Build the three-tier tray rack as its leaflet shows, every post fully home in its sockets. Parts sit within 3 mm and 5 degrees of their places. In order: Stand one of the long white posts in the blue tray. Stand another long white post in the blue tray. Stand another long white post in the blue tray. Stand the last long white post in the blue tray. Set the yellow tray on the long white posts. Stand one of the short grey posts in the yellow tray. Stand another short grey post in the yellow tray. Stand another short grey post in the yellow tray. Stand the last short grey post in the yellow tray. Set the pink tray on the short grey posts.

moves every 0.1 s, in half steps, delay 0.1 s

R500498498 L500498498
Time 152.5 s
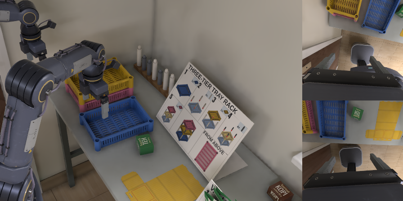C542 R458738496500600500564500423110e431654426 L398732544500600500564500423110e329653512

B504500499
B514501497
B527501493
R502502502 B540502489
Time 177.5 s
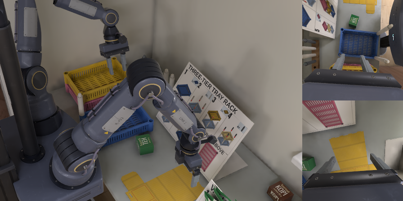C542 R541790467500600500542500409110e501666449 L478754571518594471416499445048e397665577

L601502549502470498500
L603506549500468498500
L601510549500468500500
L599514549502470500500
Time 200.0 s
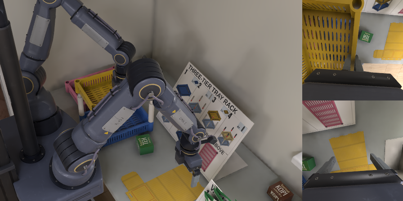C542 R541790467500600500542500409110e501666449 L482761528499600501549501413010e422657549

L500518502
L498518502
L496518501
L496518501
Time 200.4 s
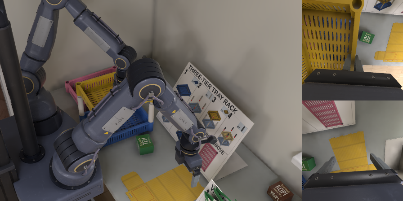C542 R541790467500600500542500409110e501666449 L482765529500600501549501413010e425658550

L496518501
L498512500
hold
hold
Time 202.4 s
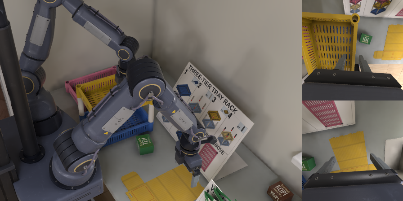C542 R541790467500600500542500409110e501666449 L488753534502600501542500409040e420658553

L556482589500536488500
L555490593500538486500
L551500594498538486500
L552506598500538486500
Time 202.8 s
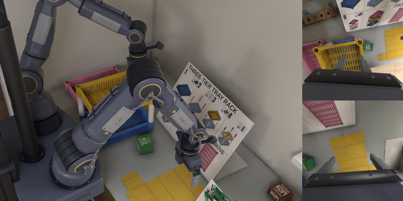C542 R541790467500600500542500409110e501666449 L500750553511599499517497402040e422662561

L549516592500538486500
L550524588500538486500
L554534586498538486500
L559540581500538486500
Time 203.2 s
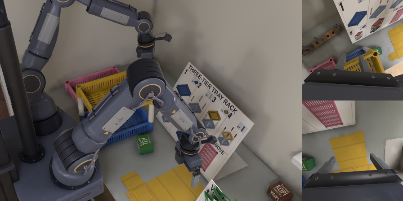C542 R541790467500600500542500409110e501666449 L511754572519598494490496401040e427670572

L566546572500538486500
L573550559500538486500
L579556544500538486500
L583556531500536486500
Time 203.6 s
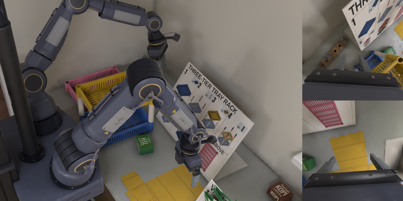C542 R541790467500600500542500409110e501666449 L525763586525596487464497407040e438686581

L581556517500530488500
L572554506501522492500
L544550498499512494500
L518544496
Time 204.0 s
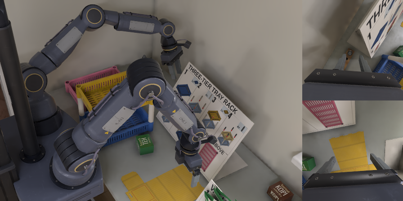C542 R541790467500600500542500409110e501666449 L540775590528594481446499416040e450703581

L500526498
hold
hold
hold
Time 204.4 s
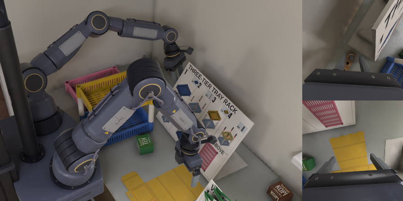C542 R541790467500600500542500409110e501666449 L541780589529594481446500416040e450705582

hold
L502522500
L504548501
L504566501
L500566500
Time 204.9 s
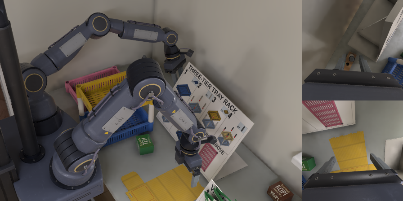C542 R541790467500600500542500409110e501666449 L542787590529594481446500416040e452710582

L498560498
L498552498
L498528500
hold
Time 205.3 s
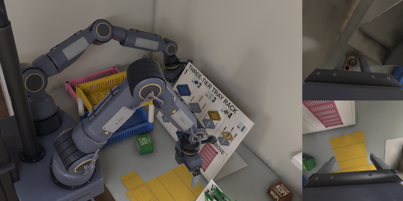C542 R541790467500600500542500409110e501666449 L542799589529594481446499416040e454716582

L498498500502500500500
L498498498502500500460
hold
hold
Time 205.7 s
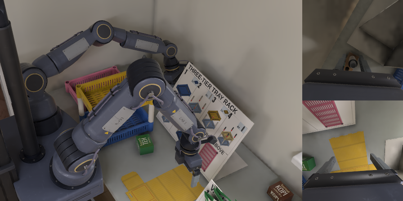C542 R541790467500600500542500409110e501666449 L542799589529594482446500416040e454716582

hold
hold
hold
hold
hold
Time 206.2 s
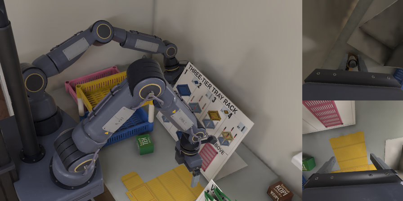C542 R541790467500600500542500409110e501666449 L542799590529594482446500416022e454715582

hold
hold
L498474500
L494446499
L477418493500494500500
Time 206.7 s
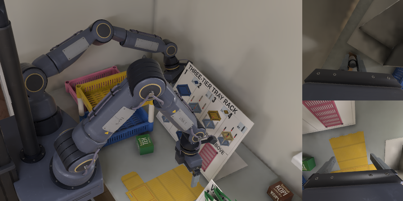C542 R541790467500600500542500409110e501666449 L542794590529594482446501416022e453712582

L456408488498488500500
L445400481498480500500e438402506
L440400474500474500500e435400495
L443404465500472502500e438402478
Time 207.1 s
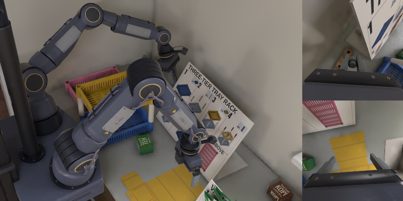C542 R541790467500600500542500409110e501666449 L532775586532594486457500410022e441692583

L442408459500472502500
L441410453498472502500
L440416446498472500500
L437422440500474500500
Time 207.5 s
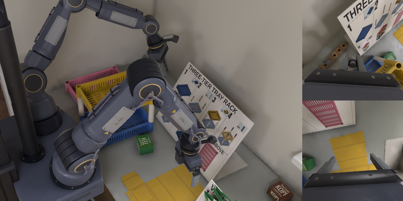C542 R541790467500600500542500409110e501666449 L521757577534594492476500403022e428673575

L435426434500474500500
L434434432500472502500
L434440430498472502500
L431444425500472502500
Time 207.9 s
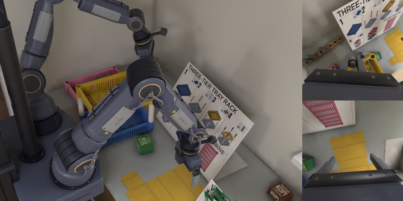C542 R541790467500600500542500409110e501666449 L508743563534594499496500400021e414660564

L427452423500472500500
L425460421500472500500
L421466420498472500500
L421472420498472502500
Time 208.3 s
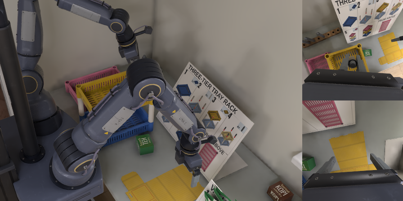C542 R541790467500600500542500409110e501666449 L492734547534594506516500401021e399653555

L419480420500472502500
L417486420500474500500
L415492421500474500500
L413498423498472502500
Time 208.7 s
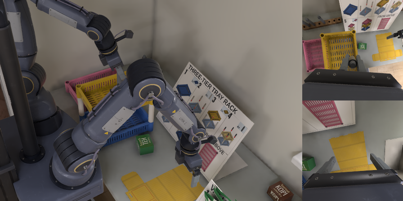C542 R541790467500600500542500409110e501666449 L476731531533594512535500406021e387652551

L413504427498472502500
L416510433500478500500
L423516442500486500500
L449526463
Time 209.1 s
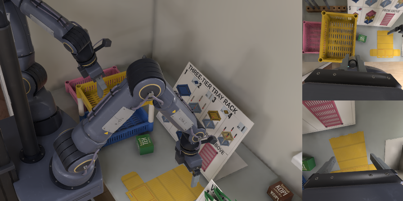C542 R541790467500600500542500409110e501666449 L459733517531594517549500413021e381653550

L477532483498498502500
L493524495
L498510498
hold
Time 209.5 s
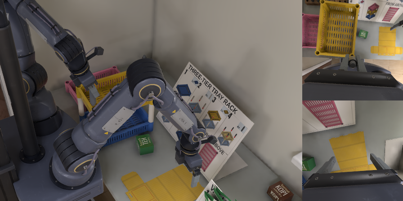C542 R541790467500600500542500409110e501666449 L456738515530594517550500414021e382652550

hold
L500520500
L504540499
L504548499
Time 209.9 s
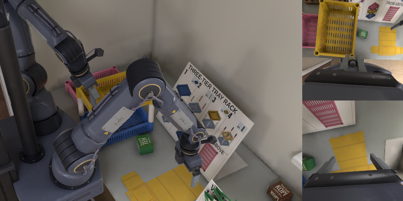C542 R541790467500600500542500409110e501666449 L457742515529594517550500413021e385652549

L500540500
L498536500
L496534499
L498522498
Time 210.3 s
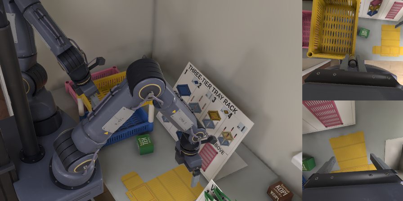C542 R541790467500600500542500409110e501666449 L457750515530594517550500413021e391651548

hold
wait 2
L498506500500500500520
hold
hold
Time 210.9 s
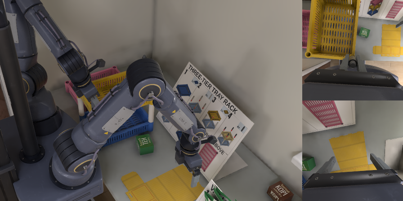C542 R541790467500600500542500409110e501666449 L457750515530594517550500413021e391651548

hold
hold
hold
hold
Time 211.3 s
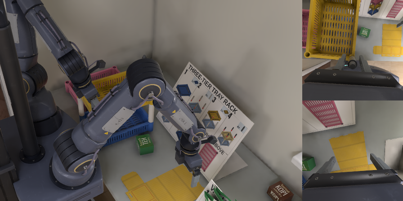C542 R541790467500600500542500409110e501666449 L457751515530594517550500413041e392651548

hold
L498468500
L501438504
L514428526500496500500
L529440553500492500500
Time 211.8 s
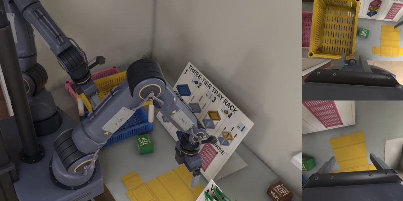C542 R541790467500600500542500409110e501666449 L458743516530594517550500413041e385652549

L543460581500484500500
L549478596500476500500
L550492604500472500500
L546498605502470500500
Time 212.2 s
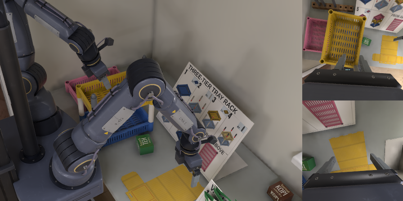C542 R541790467500600500542500409110e501666449 L467736533527594520561500421041e385652551

L543502607502470500500
L541506609502470500500
L539512612502470498500
L535516608502470498500
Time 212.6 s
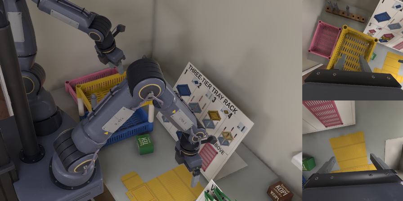C542 R541790467500600500542500409110e501666449 L476737555522594526576500435041e393653553

L533520611502470500500
L531522607500470500500
L529526607500470498500
L527528607502470498500
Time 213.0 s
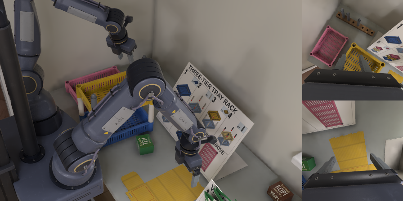C542 R541790467500600500542500409110e501666449 L483741578515594529588500453041e404655557

L525532608502472500500
L523536608502470500500
L523540608502470498500
L520540604502470498500
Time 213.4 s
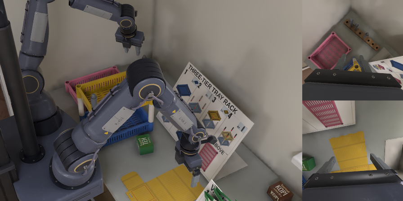C542 R541790467500600500542500409110e501666449 L488748600509594533596501472041e416660563

L520544604500470500500
L520546602500472500500
L520550602502472500500
L520552600502470498500e559572550
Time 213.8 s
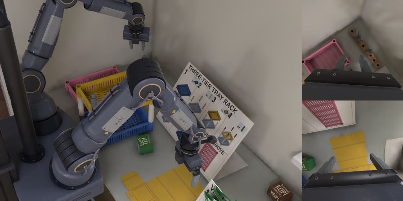C542 R541790467500600500542500409110e501666449 L493758622502594534600501493041e429671571

L521554596502470498500
L519556594502472498500
L519556584500480500500
L518558572500486500500
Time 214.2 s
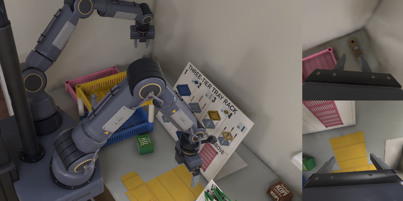C542 R541790467500600500542500409110e501666449 L497769642495594534599500513041e440689581

L512556541
L504548514502498498500
L500526500
hold
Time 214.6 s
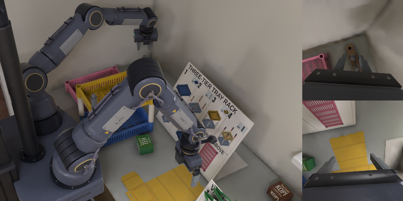C542 R541790467500600500542500409110e501666449 L499780650494594533598500518041e444698584

hold
hold
L502520498
L504544497
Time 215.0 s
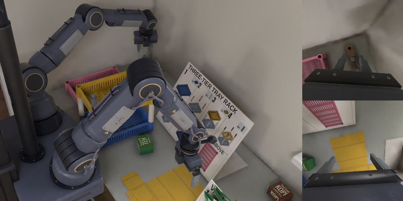C542 R541790467500600500542500409110e501666449 L499781650494594534598500518041e445699584

L502564498
L500564500
L498558500
L498546498
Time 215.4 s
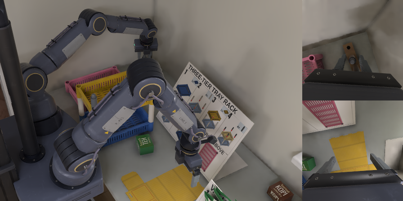C542 R541790467500600500542500409110e501666449 L500795650494594534598500518041e447706586

L497528496
hold
hold
L498498498500500500460
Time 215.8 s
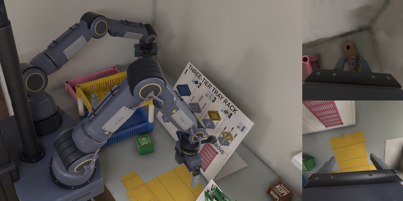C542 R541790467500600500542500409110e501666449 L499798650494594534598500518041e448708586

L498498498500500500460
L498498500500500500460
hold
L500498498500500500464
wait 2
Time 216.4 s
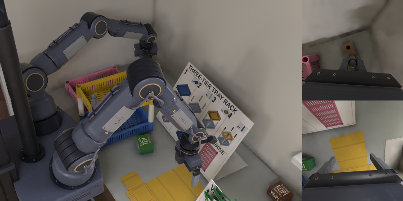C542 R541790467500600500542500409110e501666449 L500798650494594534598500518022e448708586

hold
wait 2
L496474499
L491448493
L470430472
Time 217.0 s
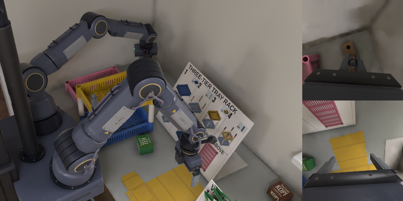C542 R541790467500600500542500409110e501666449 L499795650494594534598500518021e447704585

L446430447
L430432433500502500500e443390469
L428436427e439400466
L429440423e438408460
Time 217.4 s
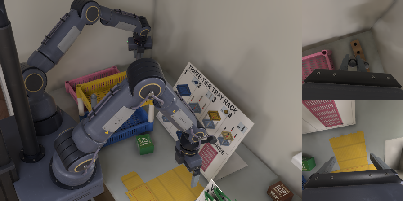C542 R541790467500600500542500409110e501666449 L489782639495594534599500516021e436682579

L433442420498502502500e440420456
L440448415e441428453
L445452409
L449454404500500500500
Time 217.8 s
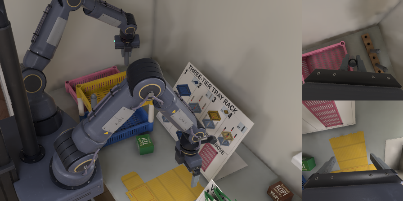C542 R541790467500600500542500409110e501666449 L476770622495594534599500515021e423666569

L449454404500502500500
L449452404
L447452406
L445450405498502502500
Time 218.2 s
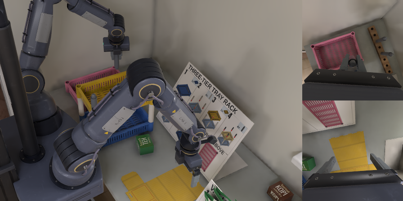C542 R541790467500600500542500409110e501666449 L466761603496594534599499514021e408656559

L443448407
L443446409
L441448409500502500500
L440448411
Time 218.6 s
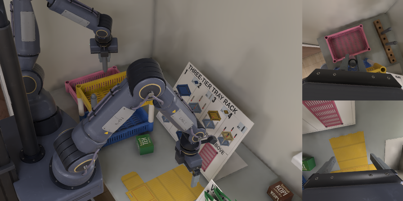C542 R541790467500600500542500409110e501666449 L454751584496594534599500513021e389652552

L438448412
L440448413
L440448413498502502500
L441452419
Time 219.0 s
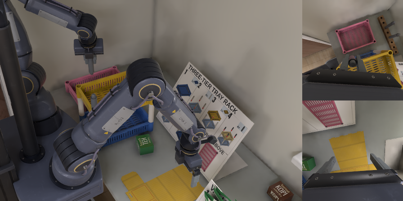C542 R541790467500600500542500409110e501666449 L442740566497594534599499512021e370655551

L446462427
L465488452
L483512476
L495516493
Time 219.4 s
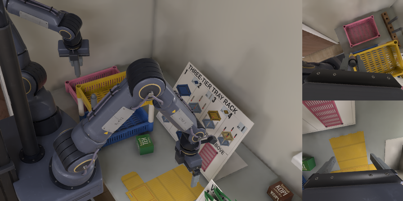C542 R541790467500600500542500409110e501666449 L433735554497594534599500511021e362658551

hold
hold
hold
L500522498
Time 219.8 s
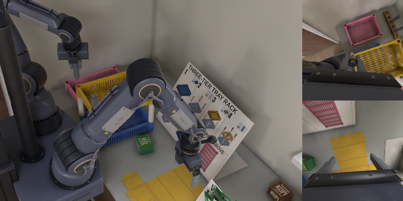C542 R541790467500600500542500409110e501666449 L433737553496594534599500511021e363658551

L502542500
L500550500
L500542498
L498536498
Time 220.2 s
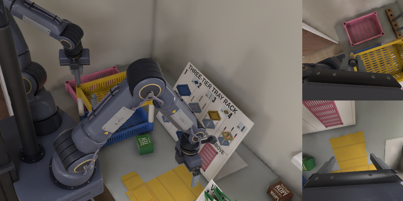C542 R541790467500600500542500409110e501666449 L433746553496594534599501511021e368656551

L498532500
L498520498
hold
hold
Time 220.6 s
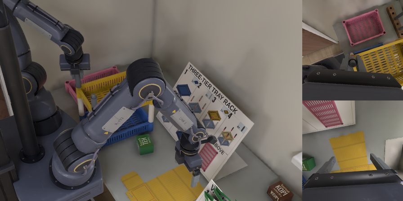C542 R541790467500600500542500409110e501666449 L434750553496594534599500511021e370655551

hold
L498508500500500500520
hold
hold
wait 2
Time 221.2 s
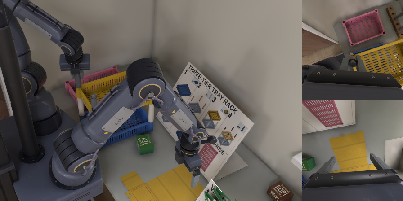C542 R541790467500600500542500409110e501666449 L434750553496594534599500511027e371655551

L498500498
hold
hold
hold
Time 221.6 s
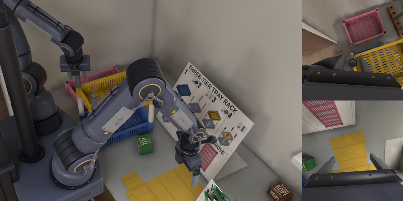C542 R541790467500600500542500409110e501666449 L433751553496594534599500511041e371655551

hold
L498468500
L501438504
L511420521500504500500
L524428545498510500503
